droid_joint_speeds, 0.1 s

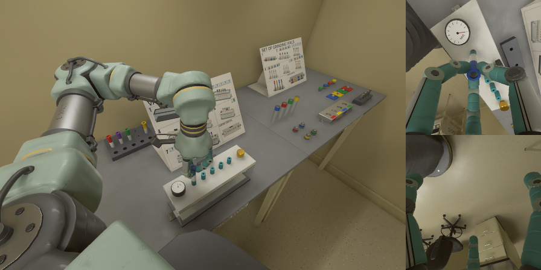R joints 163 67 -128 102 -122 152 -129, 333 -431 441, 0 0 -100, 14 -99 0, 142, tips 0 -84 145, 73 42 145, -72 42 146. L joints 95 58 -87 139 -121 116 113, 333 249 194, -1 3 -100, 32 95 2, 9, tips 0 14 146, 12 -6 146, -9 -5 145. Torso joints 420. Base. Head 35 42. Camera 93 47 611, 60 43 -68, 58 -82 0

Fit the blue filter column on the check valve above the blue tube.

[0.00, 0.00, 0.00, 0.00, 0.00, 0.00, 0.00, 0.00, 0.000, 0.000, 0.000, 0.000, 0.000, 0.000, 0.000, 0.000, 0.000, 0.00, 0.00, 0.00, 0.00, 0.00, 0.00, 0.00, 0.92, 0.000, 0.013, 0.002, 0.013, -0.013, 0.002, -0.013, -0.010, 0.002, 0.000, 0.000, 0.000, 0.00, 0.00, 0.00]
